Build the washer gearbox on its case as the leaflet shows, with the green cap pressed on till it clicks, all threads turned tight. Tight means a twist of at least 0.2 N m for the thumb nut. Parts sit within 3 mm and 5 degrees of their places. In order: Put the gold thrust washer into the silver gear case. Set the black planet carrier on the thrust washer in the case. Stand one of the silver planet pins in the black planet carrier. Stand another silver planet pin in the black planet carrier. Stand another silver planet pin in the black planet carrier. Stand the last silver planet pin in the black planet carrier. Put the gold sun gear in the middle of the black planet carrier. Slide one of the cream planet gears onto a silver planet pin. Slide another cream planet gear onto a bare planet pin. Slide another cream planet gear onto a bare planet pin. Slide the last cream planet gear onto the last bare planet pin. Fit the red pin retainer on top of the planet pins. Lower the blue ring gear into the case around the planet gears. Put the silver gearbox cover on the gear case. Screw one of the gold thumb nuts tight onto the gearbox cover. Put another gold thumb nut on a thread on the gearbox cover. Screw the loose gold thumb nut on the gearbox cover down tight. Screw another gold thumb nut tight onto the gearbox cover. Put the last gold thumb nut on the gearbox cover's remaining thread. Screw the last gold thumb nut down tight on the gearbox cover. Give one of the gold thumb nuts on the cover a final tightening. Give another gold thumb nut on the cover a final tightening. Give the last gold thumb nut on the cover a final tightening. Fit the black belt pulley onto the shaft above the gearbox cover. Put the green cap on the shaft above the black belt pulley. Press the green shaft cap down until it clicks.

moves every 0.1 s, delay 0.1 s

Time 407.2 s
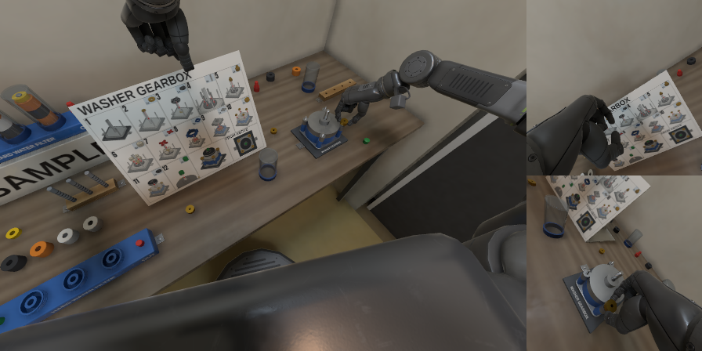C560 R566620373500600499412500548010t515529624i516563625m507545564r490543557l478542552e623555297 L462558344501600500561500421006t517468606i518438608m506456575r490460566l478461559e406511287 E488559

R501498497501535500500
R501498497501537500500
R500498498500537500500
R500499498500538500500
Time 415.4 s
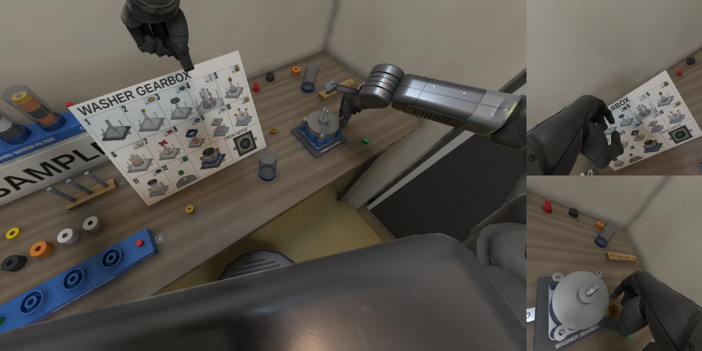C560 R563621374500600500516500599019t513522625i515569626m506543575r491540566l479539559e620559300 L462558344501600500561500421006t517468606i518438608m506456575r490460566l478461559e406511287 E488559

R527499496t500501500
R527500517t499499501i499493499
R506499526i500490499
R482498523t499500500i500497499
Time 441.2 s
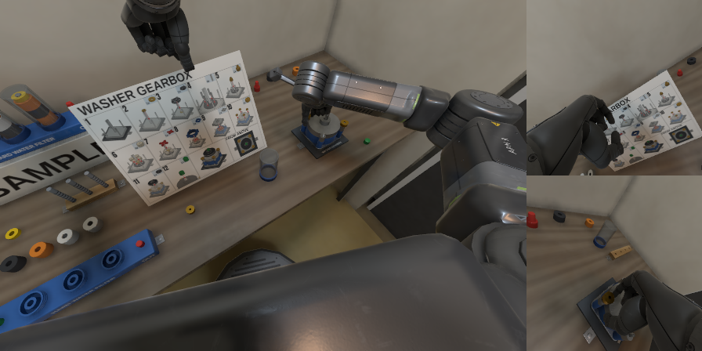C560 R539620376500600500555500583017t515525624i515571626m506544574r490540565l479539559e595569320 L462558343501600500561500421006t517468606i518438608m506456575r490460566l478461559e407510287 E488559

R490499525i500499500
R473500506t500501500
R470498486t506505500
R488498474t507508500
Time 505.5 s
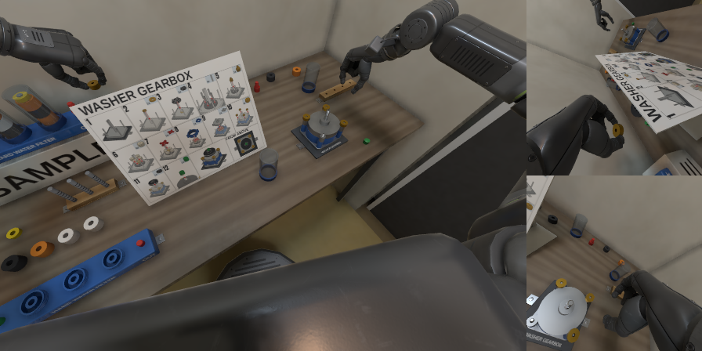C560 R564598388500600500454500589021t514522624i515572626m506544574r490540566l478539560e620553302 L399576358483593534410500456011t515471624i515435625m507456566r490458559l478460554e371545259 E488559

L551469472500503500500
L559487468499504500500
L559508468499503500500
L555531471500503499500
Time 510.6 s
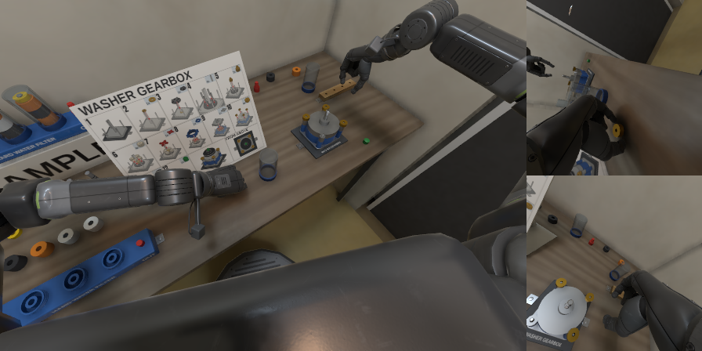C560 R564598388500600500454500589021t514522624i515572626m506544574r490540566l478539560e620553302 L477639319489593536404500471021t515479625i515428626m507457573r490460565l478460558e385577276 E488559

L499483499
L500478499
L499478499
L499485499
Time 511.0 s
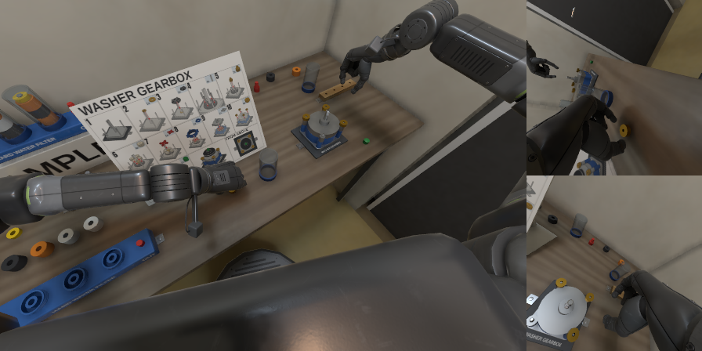C560 R564598388500600500454500589021t514522624i515572626m506544574r490540566l478539560e620553302 L477634319489593536404500471021t515479625i515428626m506457574r490460566l479461560e384574276 E488559

hold
hold
hold
R492499493500498500500 L496493499499499500500
R483501487500495500500 L491486499498497500500
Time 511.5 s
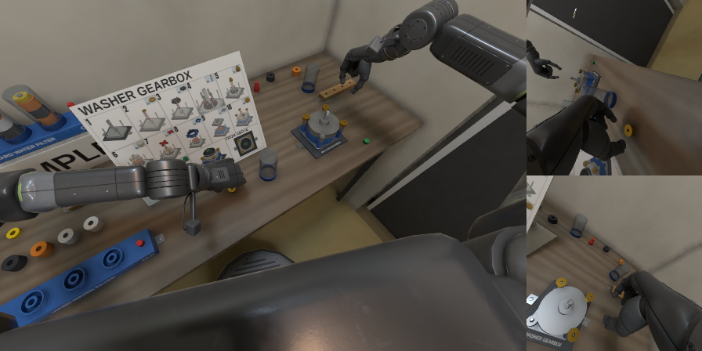C560 R564598388500600500454500589021t514522624i515572626m506544574r490540566l478539560e620553302 L477631319489593536404500471021t515479625i515428626m506457574r490460566l479461560e384572277 E488559

R471503478500492500500 L485477500497495499500
R462504471500490500500 L480471499496493498500
R453505464500487500500 L475463500494491497500
R447506459500485500500 L471457499493489497500e483467482
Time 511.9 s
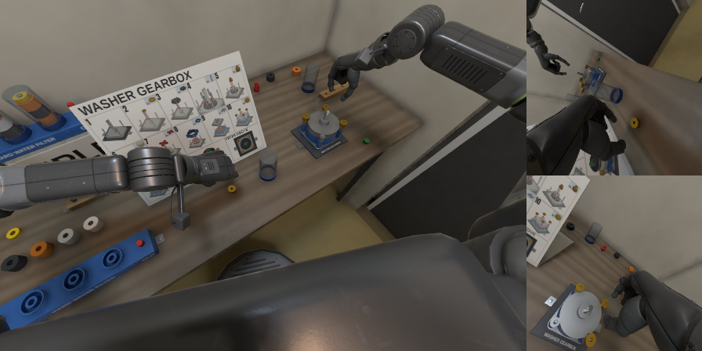C560 R553600379500600500444500583021t514522624i515572626m506544574r490540566l478539560e620553302 L471622319488594531407500464021t515479625i515428626m506457574r490460566l479461560e380567274 E488559

R444507457500484500500 L469453499493488497500e480465477
R444507457499485500500 L468451499493488497500e481466474
R444507457499485500500e487503516 L467451500492488496500
R444507457500484500500e482501520 L466451500492488496500
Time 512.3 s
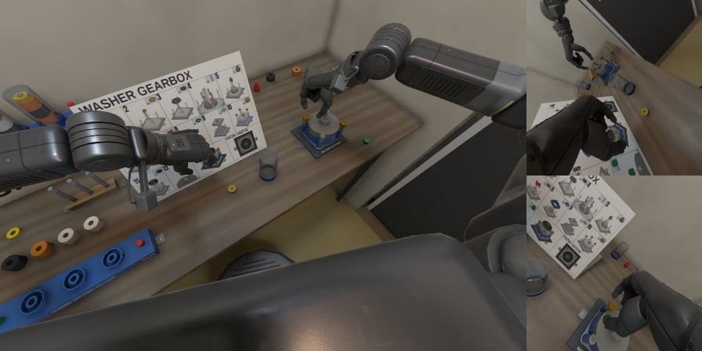C560 R533603363500600500429500570021t515522624i515572626m506544574r490540566l478539560e617555305 L459605318489597520414500450021t515479625i515428626m506457574r490460566l479461560e373554266 E488559

R444507457500484500500 L466451500493488495500
R444508457500484500500 L466451499493488495500
R444507457500485501500 L468452499493488495500
R444508457500485501500 L469454499493488495500
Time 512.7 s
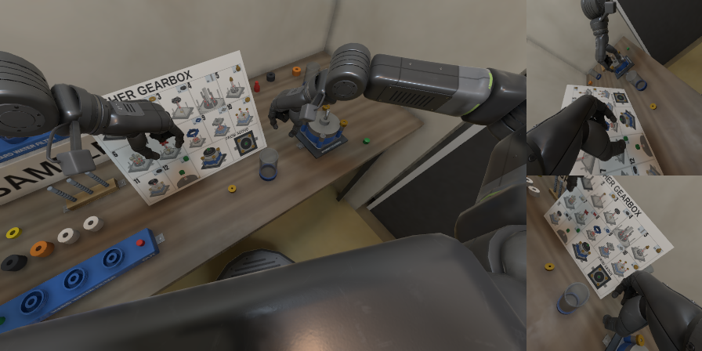C560 R512606347501600500416500554021t515522624i515572626m506544574r490540566l478539560e610556313 L447586318493599509423501437021t515479625i515428626m506457574r490460566l479461560e369546254 E488559

R444508458499485500500 L473459499494489495500
R445511459499484500500e456510527 L477465500495491496500
R453525464500486500500e458516521 L483474500497494497500
R461539469500489501500e463524514 L487480500498495498500
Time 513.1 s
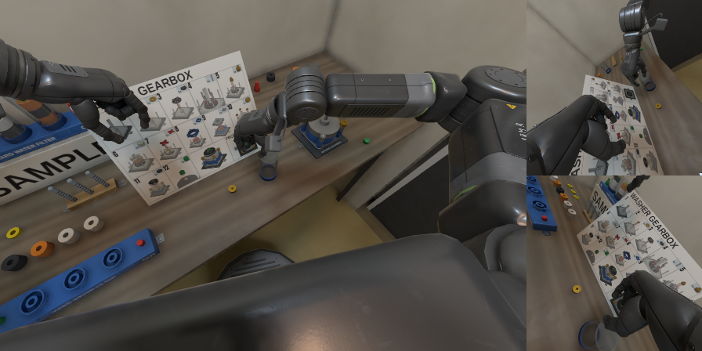C560 R491610331500600500406501535021t515522624i515572626m506544574r490540566l478539560e594560324 L437572318499600502432500427021t515479625i515428626m506457574r490460566l479461560e367542247 E488559

R470548476500492500500 L494489499
R477544481500493501500
R484535486500495501500
R489526489500496501500 L501499500
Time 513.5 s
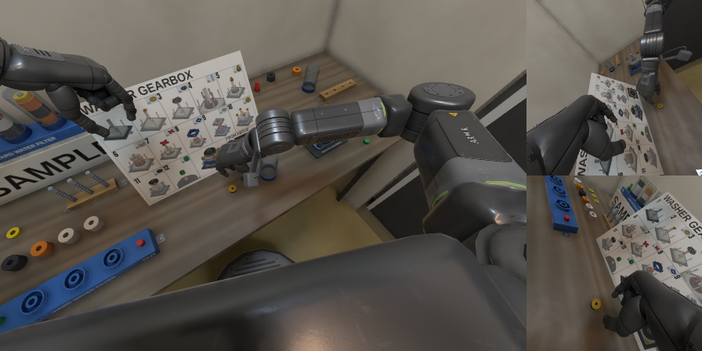C560 R480625323501600500403501526021t515522624i515572626m506544574r490540566l478539560e582570328 L435568317500600500434501424021t515479625i515428626m506457574r490460566l479461560e367541245 E488559

R494513495
R498505497
hold
hold
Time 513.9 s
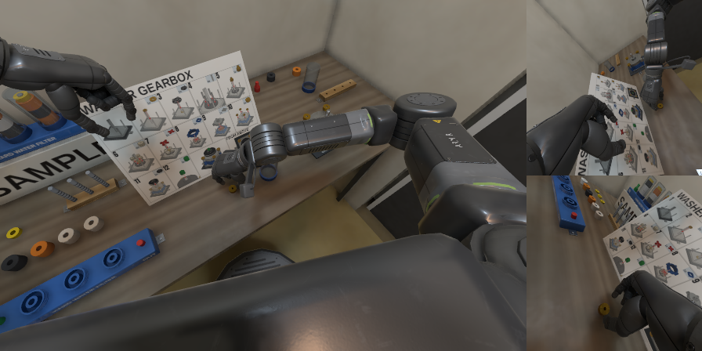C560 R477632320500600500403500522021t515522624i515572626m506544574r490540566l478539560e578575327 L434568317500600500434500425021t515479625i515428626m506457574r490460566l479461560e367541245 E488559

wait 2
R501499500 L502499499
R502499501 L503499499
hold
L503499500
hold
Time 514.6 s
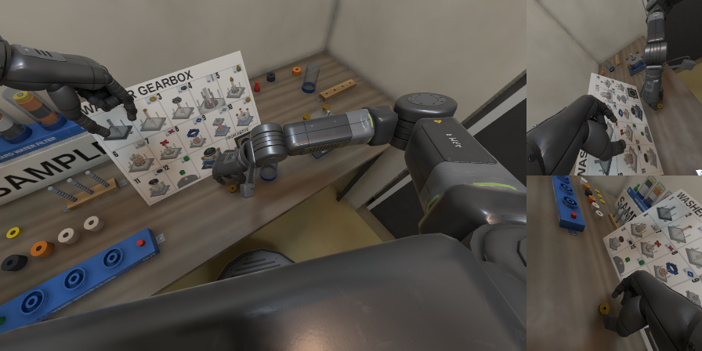C560 R477632320500600500403500522021t515522624i515572626m506544574r490540566l478539560e579575327 L435568317500600500434500425021t515479625i515428626m506457574r490460566l479461560e367541245 E488559

hold
hold
R501504500
R501509499 L501499499
R502514499
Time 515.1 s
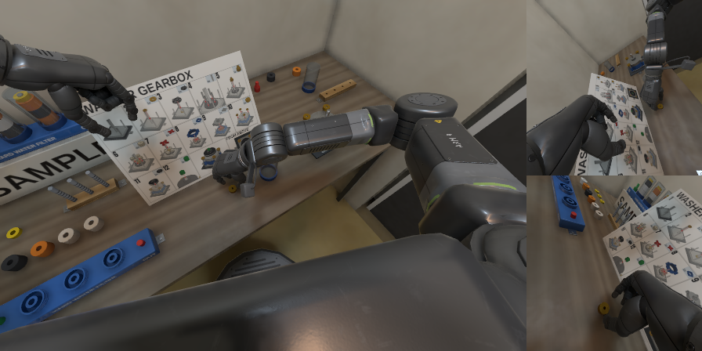C560 R477632320500600500403500522021t515522624i515572626m506544574r490540566l478539560e579575327 L435568317500600500434500425021t515479625i515428626m506457574r490460566l479461560e367541246 E488559

R501514499
R501513500
R501511499
hold
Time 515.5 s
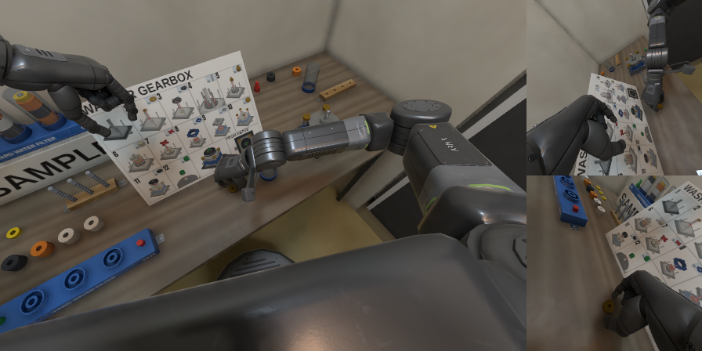C560 R477638320500600500403500522021t515522624i515572626m506544574r490540566l478539560e578578326 L435568317500600500434500425021t515479625i515428626m506457574r490460566l479461560e367541246 E488559

R501502499
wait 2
Rt501505500i500494499
hold
Ri500494500
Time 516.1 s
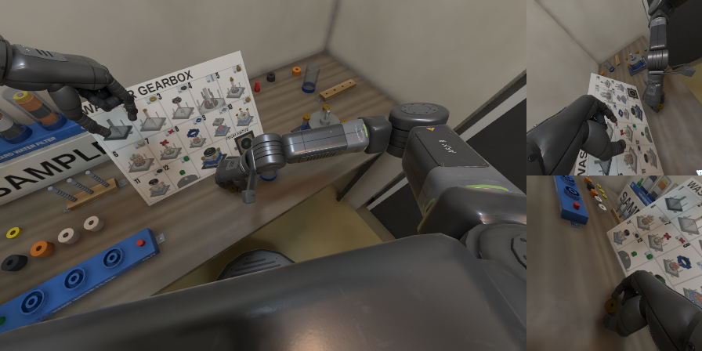C560 R477640320500600500403500522019t515523624i515571626m506544574r490540566l478539560e578579326 L435568317500600500434500425021t515479625i515428626m506457574r490460566l479461560e367541246 E488559

Rt500504500
Ri500496500
Rt500504500i500494500
Rt500504500i500499500
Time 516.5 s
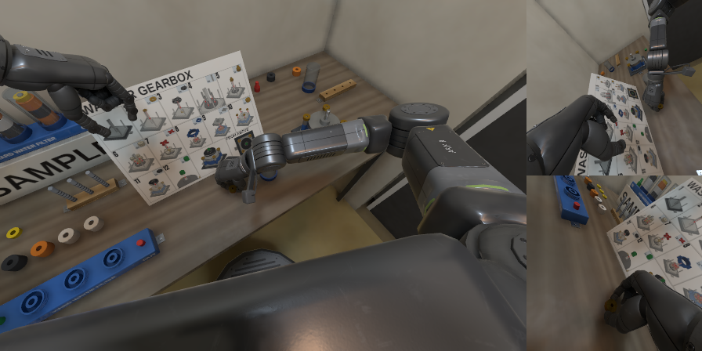C560 R477640320500600500403500522011t515528624i515565626m506544574r490540566l478539560e578579326 L435568317500600500434500425021t515479625i515428626m506457574r490460566l479461560e367541246 E488559

Rt500503499i500497499
Rt500505498i500495498m500500497r500500497l501500497
hold
Rt500506499i501493499m500500497r500500497
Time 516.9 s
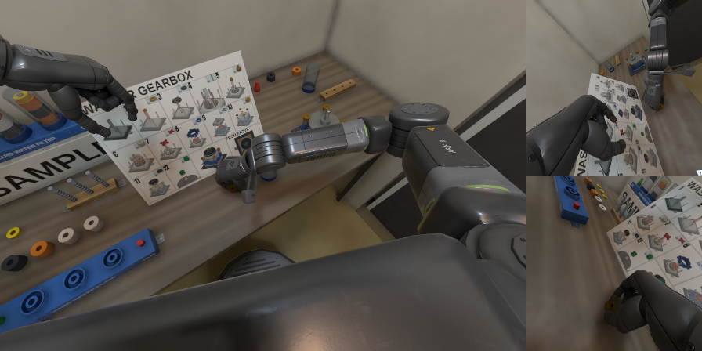C560 R477640320500600500403500522010t515529624i515564625m506544572r490540564l479539558e578579326 L435568317500600500434500425021t515479625i515428626m506457574r490460566l479461560e367541246 E488559

Rm500500497r500500497l500500498
Rm500500497l500500498
hold
Rm500500497r499501498l500501498
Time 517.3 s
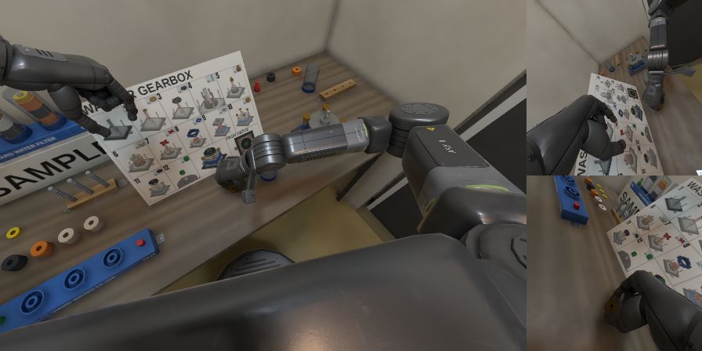C560 R477639320500600500403500522010t515529624i515563626m506544568r491540561l479539555e578579326 L435568317500600500434500425021t515479625i515428626m506457574r490460566l479461560e367541246 E488559

R501498500
R502489500
R503478501
R509466504501498500500e509475505
R515458508500496500500e516467504
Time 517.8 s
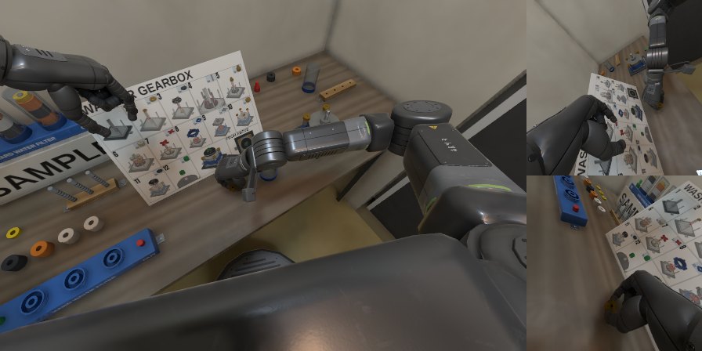C560 R478636320500600500403500522010t515529624i515563626m506544566r490541559l478541554e579577326 L435568317500600500434500425021t515479625i515428626m506457574r490460566l479461560e367541245 E488559

R524448513500495500500e525458501
R531443516500493500500
R542450522500491500500
R553463528499488500500
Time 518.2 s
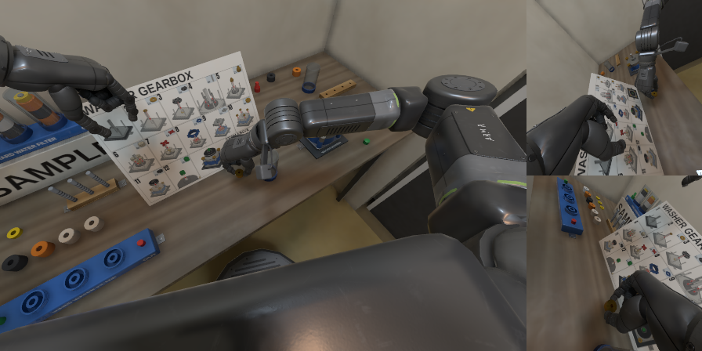C560 R484621324500600500402500518010t515529624i515563626m506544566r490541559l478541554e588564327 L435568317500600500434500425021t515479625i515428626m506457574r490460566l479461560e367541245 E488559

R562481534499486500500
R566492537500485500500
R567500537500484500500
R566503536500484500500
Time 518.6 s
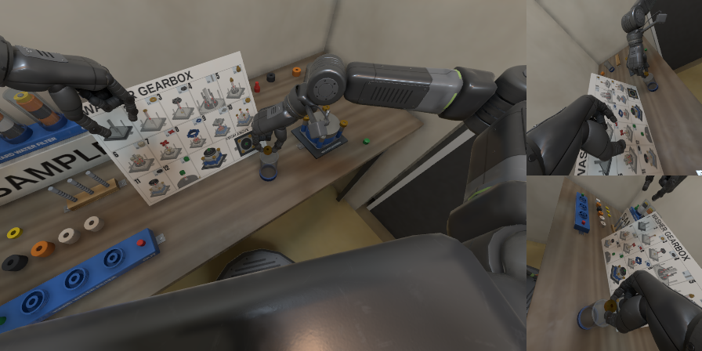C560 R503609335500600500400500502010t515529624i515563626m506544566r490541559l478541554e605557317 L435568317500600500434500425021t515479625i515428626m506457574r490460566l479461560e367541246 E488559

R566505536500484500500
R565507535500485499500e511501489
R560507533500486499500e505500495
R552507529500487500500e500501500
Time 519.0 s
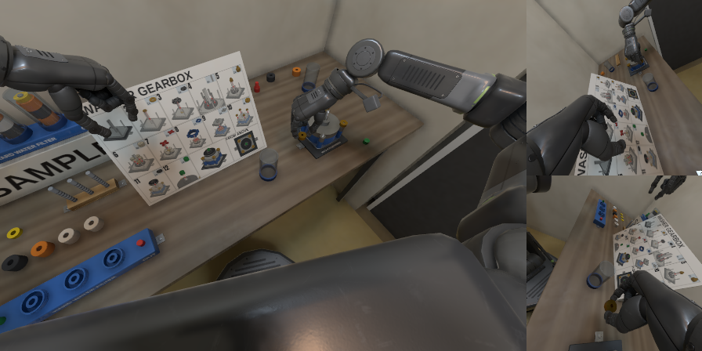C560 R531611351500600500402500480010t515529624i515563626m506544566r490541559l478541554e613559310 L435568317500600500434500425021t515479625i515428626m506457574r490460566l479461560e367541245 E488559

R538510521500490500500e498505501
R525512514500494499500e497505502
R512510506500497499500e497502503
hold
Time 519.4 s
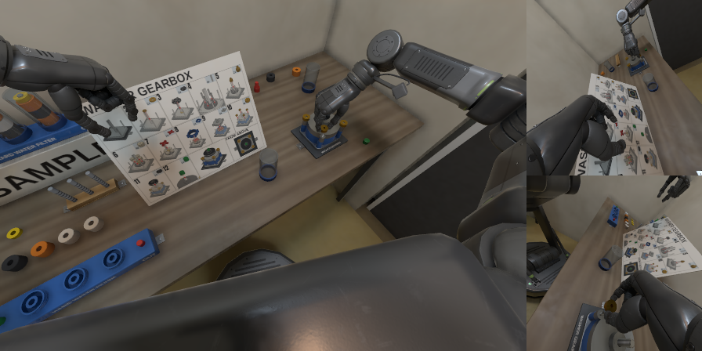C560 R547615361499600499406499467010t515529624i515563626m506544566r490541559l478541554e612560310 L435568317500600500434500425021t515479625i515428626m506457574r490460566l479461560e367541245 E488559

hold
hold
hold
hold
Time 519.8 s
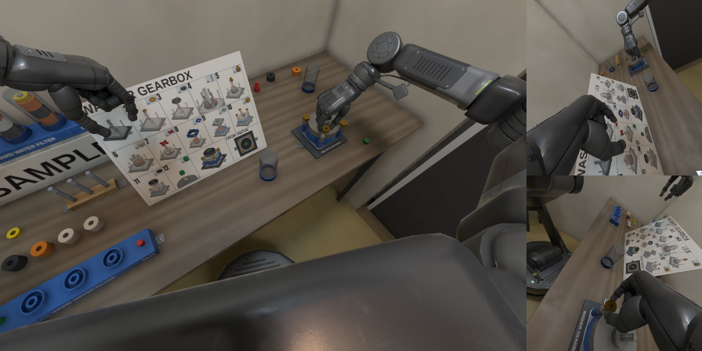C560 R549616361500600499406500466010t515529624i515563626m506544566r490541559l478541554e612560310 L435568317500600500434500425021t515479625i515428626m506457574r490460566l479461560e367541245 E488559

hold
R499499499
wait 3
R500501499
R500504499
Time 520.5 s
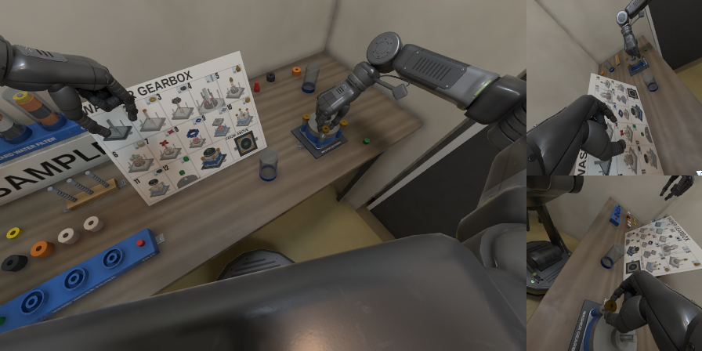C560 R548616361500600499406500466010t515529624i515563626m506544566r490541559l478541554e612560310 L435568317500600500434500425021t515479625i515428626m506457574r490460566l479461560e367541245 E488559

R500505499
R500504500
R500503500
R500503499
